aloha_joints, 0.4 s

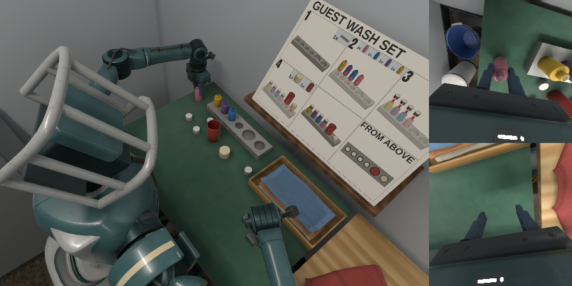R joints 112 78 -108 140 -93 84 -119, 328 -274 122, 17 0 -99, 0 -100 0, 64. L joints 86 45 -90 61 89 -85 16, 576 369 55, 1 -1 -100, -1 -100 1, 30. Torso joints 279. Base. Camera 41 -383 939, 38 45 -81, 79 -61 4
[1.496, 0.789, -1.578, 1.073, 1.557, -1.486, 0.278, 0.28, 1.961, 1.358, -1.888, 2.436, -1.615, 1.467, -2.069, 0.58, 0.279, 0.000, 0.000, 0.000]

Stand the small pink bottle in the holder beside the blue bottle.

[1.532, 0.805, -1.562, 1.108, 1.560, -1.535, 0.298, 0.23, 1.961, 1.358, -1.888, 2.436, -1.616, 1.467, -2.069, 0.58, 0.279, 0.000, 0.000, 0.000]
